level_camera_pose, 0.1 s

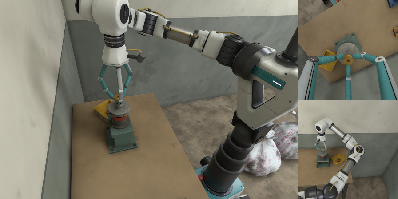R -90 412 507, 0 100 0, -65 0 -76, 25, tips 0 -19 198, 16 10 199, -16 10 199. Camera 648, 4 63 77, 100 -6 0
R478603377500600500435500424025t500500500i500500500m500500500

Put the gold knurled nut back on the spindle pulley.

R478604377500600500435500424010t500514496i480489492m520489492
